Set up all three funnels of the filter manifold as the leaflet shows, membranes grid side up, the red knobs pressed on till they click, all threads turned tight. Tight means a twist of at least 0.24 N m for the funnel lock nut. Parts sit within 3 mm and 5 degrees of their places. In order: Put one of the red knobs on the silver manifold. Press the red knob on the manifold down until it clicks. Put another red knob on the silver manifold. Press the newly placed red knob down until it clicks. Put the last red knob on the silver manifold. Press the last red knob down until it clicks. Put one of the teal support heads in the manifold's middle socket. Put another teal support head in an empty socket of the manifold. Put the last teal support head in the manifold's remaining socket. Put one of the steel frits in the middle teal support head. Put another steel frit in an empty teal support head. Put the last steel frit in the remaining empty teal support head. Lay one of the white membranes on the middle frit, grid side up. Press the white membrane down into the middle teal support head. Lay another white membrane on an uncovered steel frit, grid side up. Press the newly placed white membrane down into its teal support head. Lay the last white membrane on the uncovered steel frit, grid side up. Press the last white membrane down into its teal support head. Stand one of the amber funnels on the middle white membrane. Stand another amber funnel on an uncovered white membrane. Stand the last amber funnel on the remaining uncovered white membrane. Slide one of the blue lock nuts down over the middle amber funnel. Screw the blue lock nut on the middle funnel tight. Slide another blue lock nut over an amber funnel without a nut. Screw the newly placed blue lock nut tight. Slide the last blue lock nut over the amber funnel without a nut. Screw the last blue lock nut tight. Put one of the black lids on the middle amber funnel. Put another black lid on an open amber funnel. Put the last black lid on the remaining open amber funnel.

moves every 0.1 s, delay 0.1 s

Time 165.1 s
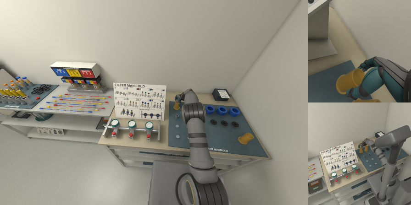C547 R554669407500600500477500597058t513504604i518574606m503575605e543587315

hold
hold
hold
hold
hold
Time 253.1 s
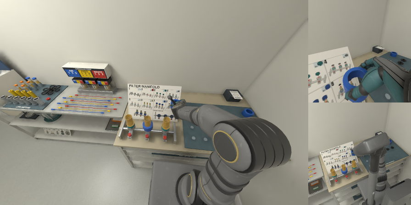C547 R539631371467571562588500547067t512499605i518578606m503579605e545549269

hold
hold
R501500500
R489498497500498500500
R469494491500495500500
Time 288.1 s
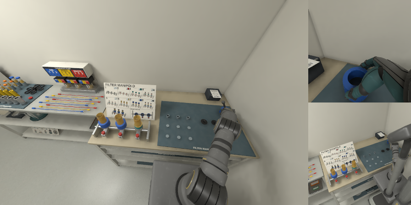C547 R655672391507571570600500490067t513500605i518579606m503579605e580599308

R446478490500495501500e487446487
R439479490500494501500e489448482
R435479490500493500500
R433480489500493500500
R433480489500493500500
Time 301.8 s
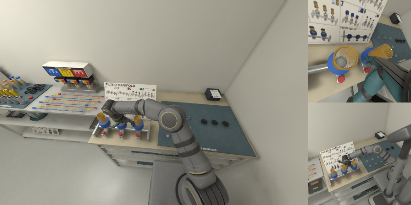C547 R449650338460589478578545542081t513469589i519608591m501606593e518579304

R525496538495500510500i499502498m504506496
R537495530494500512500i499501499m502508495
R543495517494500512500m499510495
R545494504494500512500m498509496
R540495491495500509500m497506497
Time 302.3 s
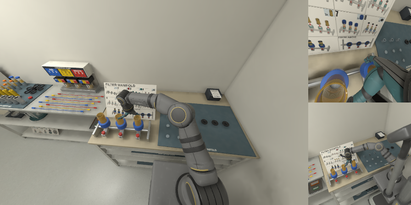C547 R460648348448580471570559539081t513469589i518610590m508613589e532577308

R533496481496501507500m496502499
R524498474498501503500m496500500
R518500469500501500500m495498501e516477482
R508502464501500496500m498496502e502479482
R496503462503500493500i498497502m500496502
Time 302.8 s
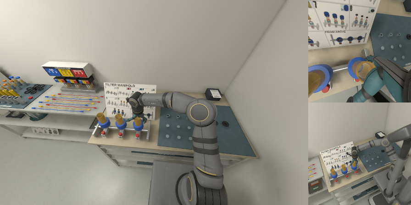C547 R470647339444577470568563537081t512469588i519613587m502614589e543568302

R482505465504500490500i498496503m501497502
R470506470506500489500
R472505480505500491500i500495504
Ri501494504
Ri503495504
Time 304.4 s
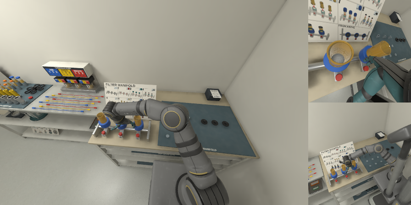C547 R449651335461590478579544542081t513469589i521610590m501607593e518579304

R517496541496500509500i497500500m503505497
R531495534494500511500i496499501m503508496
R540495523494500512500m500510495
R544495510494500512500m498510495
R543495498494500511500
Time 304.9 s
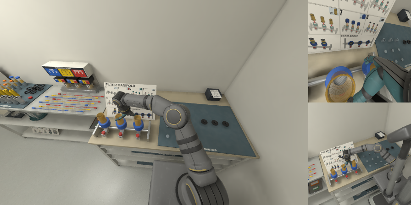C547 R457649348450583473572556540081t512469589i519611589m508610591e530578308

R537496486495500508500m495504498
R529497477
R522499471m496499501
R514501466501501498500m498496502
R502503463502501495500i498498501m500495502
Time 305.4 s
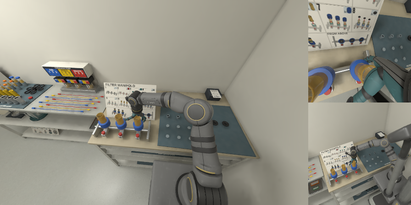C547 R469648342444577469567564537081t512469589i519613588m503615588e544570304

R489504462504500492500i498496502m501496502
R475505467505500489500i498495503
R465506476506500488500i500495504
R459506489506500489500i501495504
R458505502506500490500i503495504
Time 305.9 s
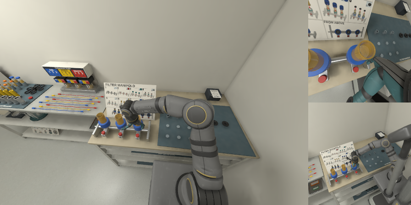C547 R461650328455586476576551540081t513469588i514610589m503610591e532568301

R462504514505499493500
R468503524503499495500
R477501533501499499500i505502499
R487499538499499503500i502503498
R502498542498500506500i500503498m503503499
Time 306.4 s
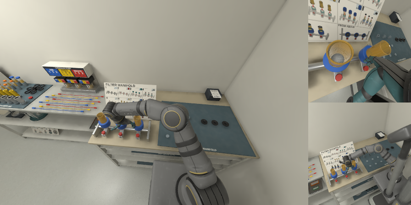C547 R449651337461589478579545542081t513469589i518607591m501606593e519579305

R516496541496500509500m503506497
R531495534495500511500m503509496
R541495524494500512500m500511495
R546495511494500512500m498512494e549481503
R544495498494500510500m498510494
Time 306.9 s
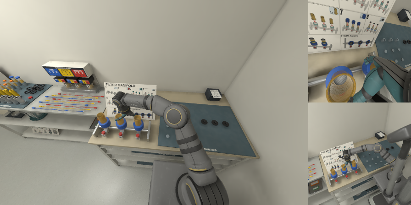C547 R456649348450582473572557540081t512469589i519609590m509606594e531578308

R540497487495501508500m495512493
R529496481496501506500m495505497
R517498485m494500500
Rm497495503
Rm499494503
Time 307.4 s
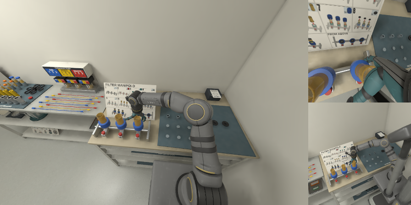C547 R468648344443576469566565537081t512469589i519611589m503616587e542572305

hold
Ri498498501
Rt500501502m501498502
R504499499505500503500t500507506i499499501
R508499497512500506500t500511509
R511500495518501510500t500510508m500498501
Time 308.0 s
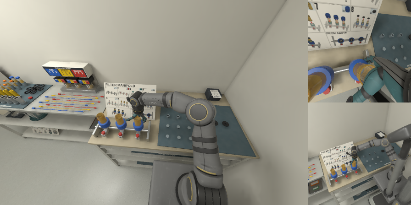C547 R469648343441576472565565540081t512474594i518611589m503612591e545570304

R512501494521501511500t500507505m500499500
R512502494522501511500
R511503494522500510500t500501501i500499501m500499501
R509505494522501507500t500503501i499492505m500495503
R508506494523503505500t500494496i500496503m500496503
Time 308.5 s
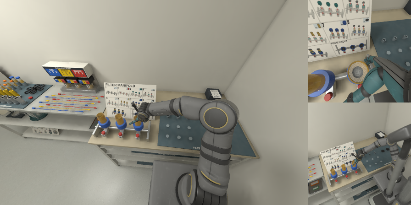C547 R473649342430571498556557560081t512482599i518606593m503608593e548558291

R506507494522505502500t500499499i500493506m500492506
R504507495522507499500t500504502i500490507m500489508
R501507497520509496500i500489508m500489508
R499507500519511493500t500506503i500488507m500489507
R498507503517513491500t500504503i500490506m500489505
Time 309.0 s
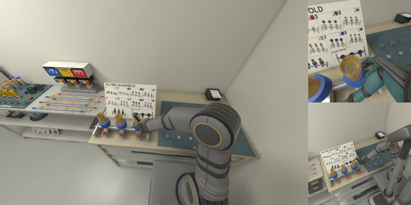C547 R475652341433570523563538567081t512485600i518594602m503595603e536554282

R497507505515515488500t500504502i500494503m500495503
R497507506513516486500t500504502i500500499m500501500
R497508506511516485500t500512503i500493502m500498500
R498509507510516484500t501530504i500481504m500490501
R499509507509516484500t502546499i499471503m500483501
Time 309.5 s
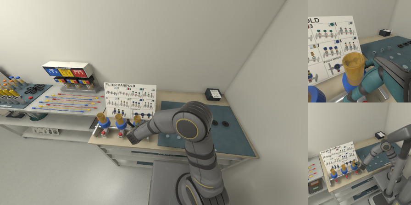C547 R474655344455574549582512556072t512500606i518582606m503587605e526561290

R498507505506512488500t500492498i500505498m500501500
Rt500488497i500509497m500506499
R499507504t498487497i501511497m500508499
Rt499493498i501509497m500503500
Rt500499500i500504499m500501500
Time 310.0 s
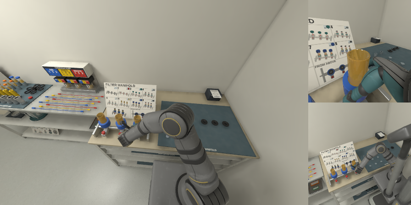C547 R474657346468575557588500548081t513489603i518588605m503587605e519566293

Rt500502501i499500500
Rt500510502i500495501m500495500
R501500501t500511501i500489501m500490500
Rt500511500i500488500m500488500
Rt500498500i500490500m500488500
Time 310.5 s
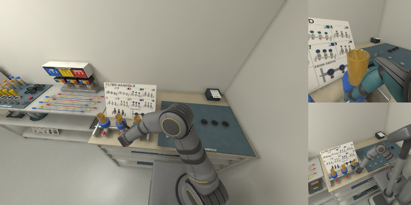C547 R474657346468576557588500548068t513498604i518579606m503579605e519567293

R502500500501503500500t500504501i500500501m501500500
R500500499501509500500t501523501i500492501m500497500
R499500499500516500500t502541496i499481500m500492499
R500500500500521500500t502544493i499474498m500487498
R501500500500523500500t504542492i499473497m500484498
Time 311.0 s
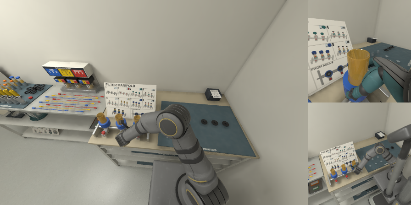C547 R474657346476575561593500536064t511502605i518578606m504579605e517569295

R501500500500524500500
R500500500500524499500t506541493i498473498
R500500499500525499500t508542493i498475498m499485498
R500500499500525499500
R500501499500526499500t513543493i497475498
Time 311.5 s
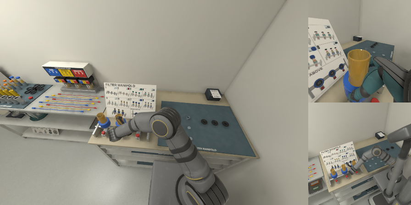C547 R474657346498575566600501502064t505501604i520576606m504578605e511576297

R500501501500523499500t515543493
hold
R501502502500510499500t520543493i495474497
hold
Rt520542492i497473497m499486498
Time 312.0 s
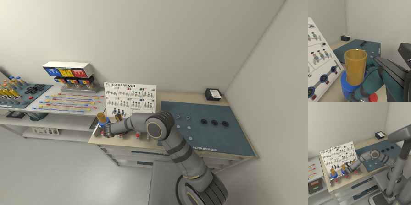C546 R474657345507576565599501488063t505502604i518577606m504577605e507581299

hold
Rt517537495i498477499m499489499
Rt508515501i499490501m500495500
Rt500499500i500501500m501500500
Rt500499500m501501500
Rt501499500i500501500m500502500
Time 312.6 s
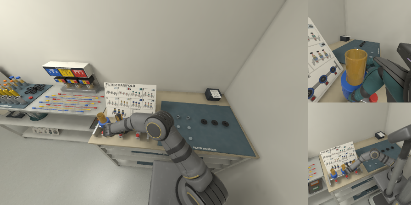C547 R474657345509576565599500486068t504498604i518579606m503578605e507582298

Rt501500500i500502500m500502500
Rt501497500i500504500m500504500
Rt505493500i500507499m500508500
Rt507493500
Rt506497500
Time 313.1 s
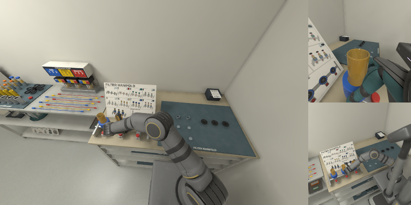C547 R474658345510575565599500485081t510491603i518586605m503587605e507582298

hold
Rt502500500
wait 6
R501499500
R501492501
R501482501
R501467501
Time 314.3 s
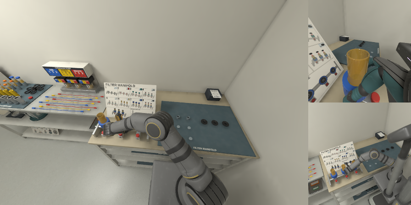C547 R474657346510575565599500485081t512491604i518587605m503588605e507581298

R501454500
R502444500
R504440501500499500500
R517449506499494500500
R532464512497487501500
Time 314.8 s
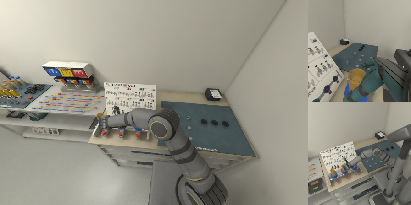C547 R475637346509576565599500486081t512491604i518587605m503588605e513571294

R534480512497487501500
hold
R509497503499496500500
hold
hold
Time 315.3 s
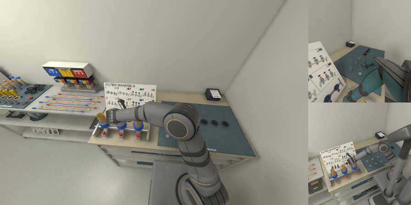C547 R483630349500577563600501499081t512491604i518587605m503588605e522563290

hold
R518502507499492501500t500508501i499494500m500495500
R534505514498485503500t500514501i499489500m500490500
R548508518498478504500t500514500i500488500m500488500
R552510518498476505500t500511500i500488500m500488500
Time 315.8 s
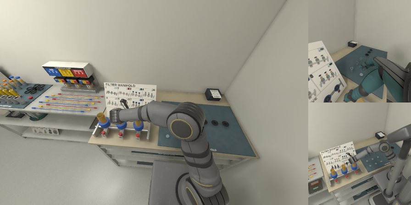C547 R489631352493578562600503509066t513501605i517578605m503581605e530557286

R551511517498475505500t500511500i500488500m500488500
R550511517498476506500t500513500i500488500m500488500
R549510517498476506500t500506500i500495500m500488500
R549510517498476506500t500504500i500495500m500495500
R549510516498475506500t500503500m500496500
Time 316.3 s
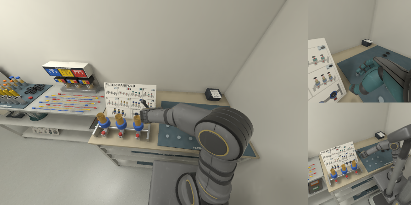C547 R508636359467578553590510541034t513516605i518563605m503562605e541550272

R549511515497475505500i500497500m500499500
R550511515497475504500t501516496i500489497m500494498
R551511515496476503500t500503500i500497500m500499500
R553512513495476501500t500498501i500502501e525505514
R555512512494476499500e531508519
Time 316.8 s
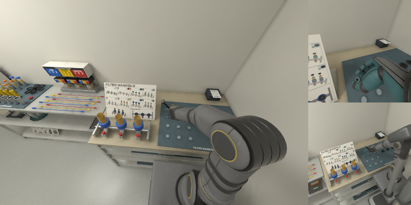C547 R527640365447577535570517569020t513524604i518555605m503558605e547550272

R556512512494476496500i500503500e532510521
R556511512494477493500t500498500
R555512510494478490500
R554512508495479487500
R554512505497480485500
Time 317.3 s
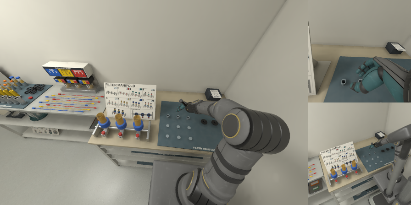C547 R549645369446584510546520587028t512519605i518559605m503559605e558554280

R552511504499481484500
R550511502500482483500
R548510500501482483500
R547510499503482483500
R547510497504482483500
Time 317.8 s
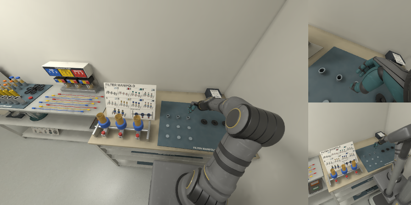C547 R571650370466594496524513596028t512519605i518559605m503559605e565558285

R547511497505482484500
R547512497505481484500
R547514497505480485500
R549518496505480486500
R548527496505480488500
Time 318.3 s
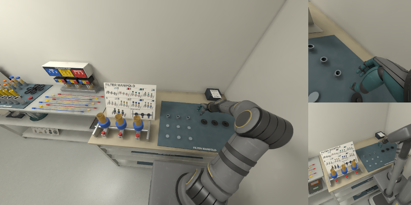C547 R593656368491600497497503600028t512519605i518559605m503559605e576564285

R545535497504481491500
R533538498503486494500
R520535499502492496500
R508523499501497498500
R502512500
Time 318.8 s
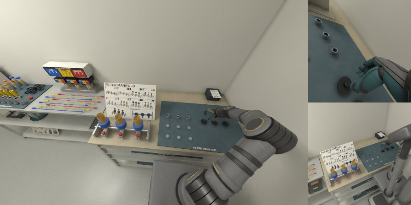C547 R606670367500600500479500598028t512519605i518559605m503559605e589576286

R501504500
hold
hold
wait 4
R498500500
hold
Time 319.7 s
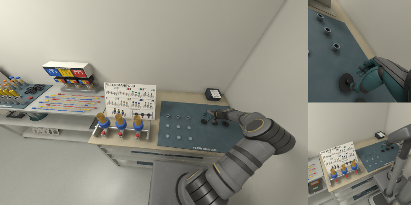C547 R606671367500600500479500598028t512519605i518559605m503559605e589576286

hold
hold
hold
R500508500
R499517500
R499524500
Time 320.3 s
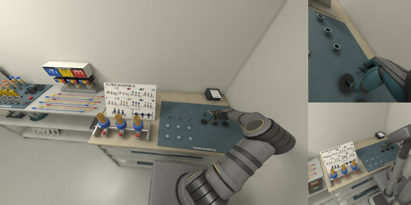C547 R605673367500600500479500598028t512519605i518559605m503559605e590577286

R499524500
R500517500
R500510500
hold
hold
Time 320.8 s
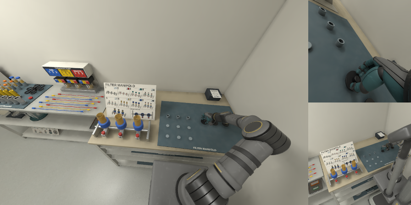C547 R605680367500600500479500598028t512519605i518559605m503559605e592582287

hold
hold
R500499500t500507500i500495500m500495500
Rt500512500i500490500m500489500
Rt500504499i500499500m500499500
Rt501506498i500497499m500498499
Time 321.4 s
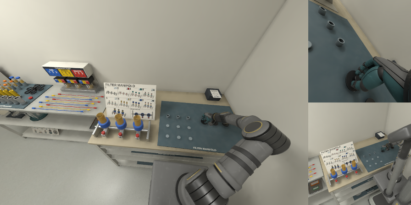C547 R605680367500600500479500598015t513527604i518554605m503554605e592582287

Rt500504500i500496500m500496500
Rt500502500i500496500m500495500
Rt500497500i500502500m500496500
Rt500502499i500499499m500500499
Rt501505498i500498499
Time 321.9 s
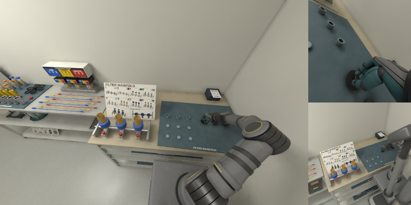C547 R605680367500600500479500598012t513527604i518553605m503550605e592582287

Rt500505499
R500494500t500503500
R500483500t500502500
R498467500500499500500
R496450500t500503499
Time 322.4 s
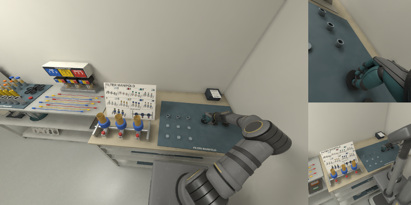C547 R605675367500600500478500598011t513528604i518552605m503552605e591579286

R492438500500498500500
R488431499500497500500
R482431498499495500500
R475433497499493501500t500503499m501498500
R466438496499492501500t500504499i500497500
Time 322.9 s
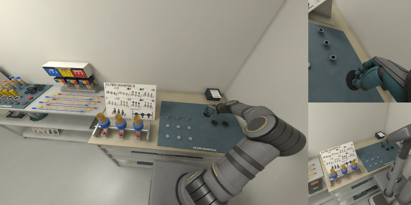C547 R600649367500600500474500596011t513529604i518552605m503552605e580564281

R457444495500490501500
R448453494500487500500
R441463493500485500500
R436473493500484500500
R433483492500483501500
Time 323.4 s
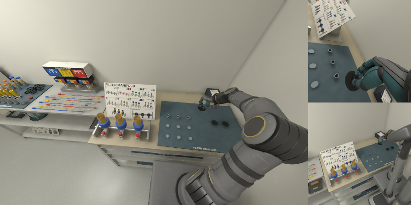C547 R576629364500600500455500589006t513532603i518550605m504550605e567554274

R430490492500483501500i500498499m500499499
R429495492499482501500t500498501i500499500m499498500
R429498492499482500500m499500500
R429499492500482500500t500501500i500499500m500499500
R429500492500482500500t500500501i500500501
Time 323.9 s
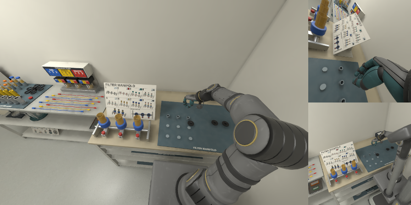C547 R550628361500600500436500577005t513531604i518548605m503549605e558551271

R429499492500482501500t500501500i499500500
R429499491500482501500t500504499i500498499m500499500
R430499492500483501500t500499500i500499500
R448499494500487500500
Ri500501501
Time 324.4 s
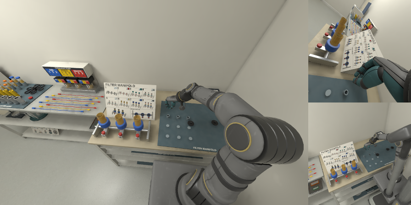C547 R522627357500600500419500559004t513532604i518548605m504548605e553550272

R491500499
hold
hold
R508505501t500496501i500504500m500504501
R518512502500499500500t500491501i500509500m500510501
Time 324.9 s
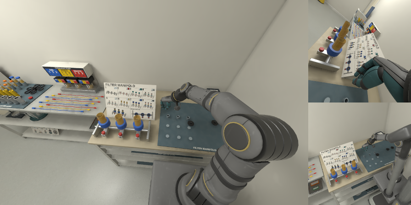C547 R520628357500600500418500557007t513530604i518549606m504549605e553550273

R531522504500498500500t500489500i500511500m500511500
R541530505500497500500
R548536505500496500500
R551538505500496500500
R552539505500496500500
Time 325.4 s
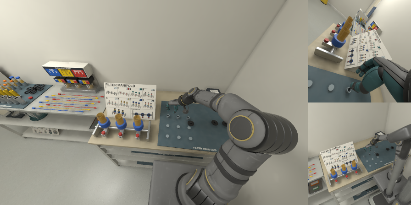C547 R537641359500600500415500553028t513519604i518560606m504559605e562555279

R553539506500496500500
R553539506500496500500
R553539506500496500500
R552539505500496500500
R552539505500496500500
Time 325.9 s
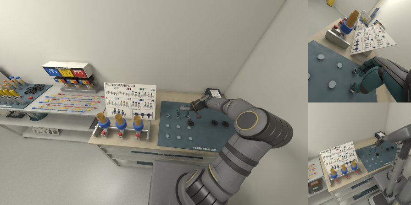C547 R558657361499600500412499548028t512519604i518560606m504560605e576565286

R551539505500496500500
R548537505500496499500
R541531504500497499500
R530523503
R518513502500499500500
